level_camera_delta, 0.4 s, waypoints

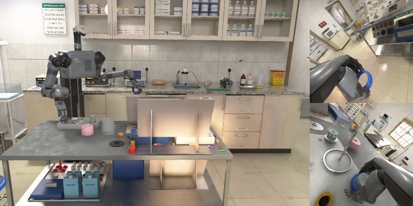R -676 586 1858, 0 100 -1, 47 -1 -88, 50, tips 17 12 123, 26 78 125, 6 78 124, -14 43 56. L -187 543 2669, 0 100 1, -83 -1 56, 50, tips 17 -13 123, 27 -80 125, 6 -79 124, -14 -43 56. Base. Camera 656, 0 24 97, 100 -2 0

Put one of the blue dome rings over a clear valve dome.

R500502500501555501485t501517498i499492499m500492498r500500500 L500500500500500500485t501483498i501508499m500509498r500500500 B500500500
